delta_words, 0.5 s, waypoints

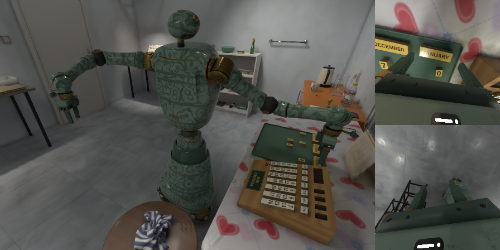R -631 444 890, 0 100 0, -1 0 100, 55. L 643 549 693, -1 100 0, -54 -1 -84, 110. Base. Camera 1369, 0 48 88, 100 1 0

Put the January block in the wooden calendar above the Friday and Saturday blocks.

R left 1 down 1 L right 2 down 44 away 3 tipright 1
